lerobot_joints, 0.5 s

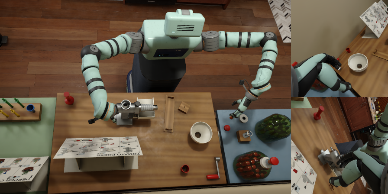R joints 133 80 -114 74 -89 132 -37, 515 -348 1079, 35 32 -88, -93 5 -35, 39, tips 12 13 104, 18 65 106, 3 65 106. L joints 134 102 -115 111 134 -56 23, 502 297 1029, -10 -23 -97, -92 39 0, 52, tips 13 -7 104, 17 -72 105, 4 -71 105. Torso joints 170. Base. Camera 859 -370 2173, -37 15 -92, 11 99 12
{"right_j1.pos": 133.0, "right_j2.pos": 80.0, "right_j3.pos": -114.1, "right_j4.pos": 74.5, "right_j5.pos": -88.8, "right_j6.pos": 131.9, "right_j7.pos": -36.6, "right_grip.pos": 49, "right_thumb_x.pos": 12.3, "right_thumb_y.pos": 13.3, "right_thumb_z.pos": 104.4, "right_index_x.pos": 18.0, "right_index_y.pos": 65.0, "right_index_z.pos": 105.6, "right_middle_x.pos": 3.0, "right_middle_y.pos": 65.4, "right_middle_z.pos": 105.7, "left_j1.pos": 133.7, "left_j2.pos": 101.6, "left_j3.pos": -115.0, "left_j4.pos": 111.0, "left_j5.pos": 133.8, "left_j6.pos": -56.0, "left_j7.pos": 22.9, "left_grip.pos": 65, "left_thumb_x.pos": 12.9, "left_thumb_y.pos": -6.9, "left_thumb_z.pos": 104.4, "left_index_x.pos": 17.4, "left_index_y.pos": -71.9, "left_index_z.pos": 105.2, "left_middle_x.pos": 3.8, "left_middle_y.pos": -71.1, "left_middle_z.pos": 105.1, "t1.pos": 170.2, "forward.pos": 0.0, "left.pos": 0.0, "turn_left.pos": 0.0}

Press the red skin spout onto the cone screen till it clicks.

{"right_j1.pos": 132.0, "right_j2.pos": 81.4, "right_j3.pos": -109.1, "right_j4.pos": 75.3, "right_j5.pos": -92.4, "right_j6.pos": 134.7, "right_j7.pos": -36.3, "right_grip.pos": 49, "right_thumb_x.pos": 12.4, "right_thumb_y.pos": 13.2, "right_thumb_z.pos": 104.7, "right_index_x.pos": 18.2, "right_index_y.pos": 64.4, "right_index_z.pos": 105.6, "right_middle_x.pos": 3.0, "right_middle_y.pos": 65.4, "right_middle_z.pos": 105.7, "left_j1.pos": 125.0, "left_j2.pos": 102.9, "left_j3.pos": -102.9, "left_j4.pos": 111.7, "left_j5.pos": 133.2, "left_j6.pos": -59.5, "left_j7.pos": 25.7, "left_grip.pos": 65, "left_thumb_x.pos": 13.0, "left_thumb_y.pos": -6.9, "left_thumb_z.pos": 104.4, "left_index_x.pos": 17.4, "left_index_y.pos": -71.5, "left_index_z.pos": 105.2, "left_middle_x.pos": 3.8, "left_middle_y.pos": -71.2, "left_middle_z.pos": 105.1, "t1.pos": 156.6, "forward.pos": 0.1, "left.pos": -0.1, "turn_left.pos": 0.0}
